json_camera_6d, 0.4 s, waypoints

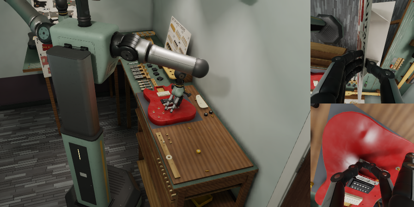R 149 6 1770, -2 81 59, -66 43 -62, 0, tips 0 -9 145, 23 100 131, 0 6 147, -23 98 133. L -615 -477 1867, -5 77 64, -42 -60 68, 0, tips 0 9 144, 23 -6 146, 0 -6 146, -23 -6 146. Base. Camera 1122, 2 -81 -59
{"right": {"position": [0.149, 0.006, 1.770], "rotation": [0.751, 0.399, -0.526, -0.660, 0.432, -0.615], "gripper": 0.000, "thumb": [0.000, -0.009, 0.145], "index": [0.023, 0.100, 0.131], "middle": [0.000, 0.006, 0.147], "ring": [-0.023, 0.098, 0.133]}, "left": {"position": [-0.615, -0.477, 1.867], "rotation": [-0.908, 0.230, -0.351, -0.416, -0.599, 0.684], "gripper": 0.000, "thumb": [0.000, 0.009, 0.144], "index": [0.023, -0.006, 0.146], "middle": [0.000, -0.006, 0.146], "ring": [-0.023, -0.006, 0.146]}, "base": [0.000, 0.000, 0.000]}

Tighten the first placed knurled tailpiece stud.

{"right": {"position": [0.148, 0.006, 1.773], "rotation": [-0.027, 0.591, -0.806, -1.000, -0.028, 0.013], "gripper": 0.000, "thumb": [0.000, -0.007, 0.144], "index": [0.023, 0.101, 0.131], "middle": [0.000, 0.004, 0.146], "ring": [-0.023, 0.098, 0.132]}, "left": {"position": [-0.615, -0.478, 1.867], "rotation": [-0.908, 0.230, -0.351, -0.416, -0.600, 0.683], "gripper": 0.000, "thumb": [0.000, -0.013, 0.131], "index": [0.023, 0.008, 0.138], "middle": [0.000, 0.009, 0.138], "ring": [-0.023, 0.008, 0.139]}, "base": [0.000, 0.000, 0.000]}
